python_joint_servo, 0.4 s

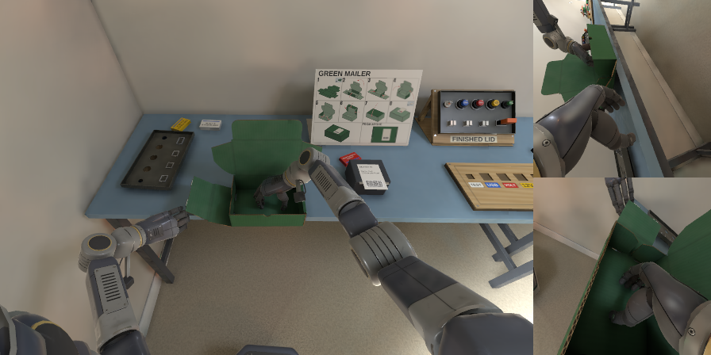R joints -6 54 -28 26 59 -67 -77, 577 17 817, -5 -1 -100, 11 99 -2, 55, tips 15 10 125, 22 81 125, 5 80 124, -13 83 122, -27 86 109. L joints 43 4 -4 86 56 -71 -140, 482 329 834, 72 21 -66, -28 96 0, 59, tips 15 -10 124, 21 -83 126, 4 -83 126, -11 -83 121, -28 -86 109. Torso joints 645. Base. Camera 106 5 1504, 66 4 -75, 6 -100 0
right.servo_j([-0.107, 0.937, -0.482, 0.445, 1.037, -1.177, -1.336])
right.gripper.move(0.055)
right.move_thumb(0.015, 0.010, 0.125)
right.move_index(0.022, 0.081, 0.125)
right.move_middle(0.005, 0.080, 0.124)
right.move_ring(-0.013, 0.083, 0.122)
right.move_little(-0.027, 0.086, 0.109)
left.servo_j([0.743, 0.065, -0.067, 1.497, 0.982, -1.242, -2.447])
left.gripper.move(0.059)
left.move_thumb(0.015, -0.010, 0.124)
left.move_index(0.021, -0.083, 0.126)
left.move_middle(0.004, -0.083, 0.126)
left.move_ring(-0.011, -0.083, 0.121)
left.move_little(-0.028, -0.086, 0.109)
torso.move(0.645)
base.move(0.000, 0.000, 0.000)

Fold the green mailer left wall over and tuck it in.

right.servo_j([-0.125, 0.948, -0.490, 0.389, 1.023, -1.156, -1.341])
right.gripper.move(0.062)
right.move_index(0.021, 0.087, 0.126)
right.move_middle(0.004, 0.088, 0.127)
right.move_ring(-0.012, 0.084, 0.122)
left.servo_j([0.679, 0.089, -0.115, 1.613, 0.982, -1.284, -2.350])
left.move_index(0.021, -0.084, 0.126)
left.move_middle(0.004, -0.084, 0.126)
left.move_ring(-0.012, -0.084, 0.121)
torso.move(0.644)
